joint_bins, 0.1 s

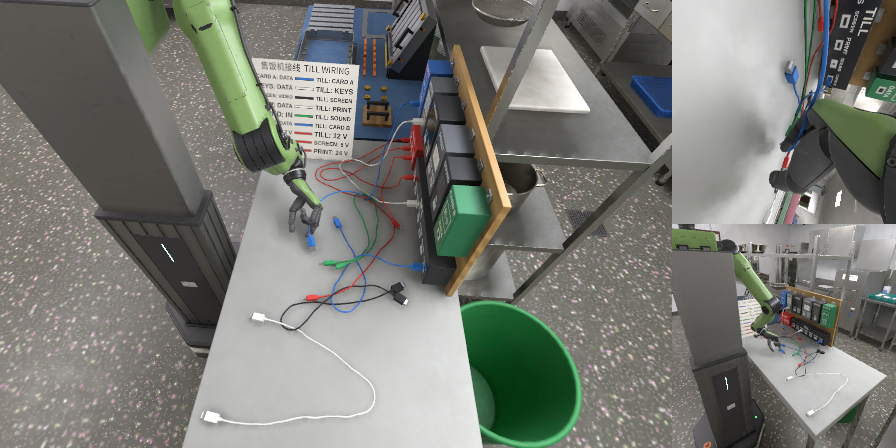R joints -43 24 95 -109 83, -91 -364 854, -83 24 -50, -20 -97 -13, 17, tips 15 24 124, 15 69 126, 7 44 74, -10 40 66. Torso joints 880. Base. Camera -649 -487 1628, 61 3 -79, 7 -100 2

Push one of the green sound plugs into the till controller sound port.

125 128 132 132 137 47 128 128 128 128 128 128 128 128 128 128 128 128 128 128 128 128
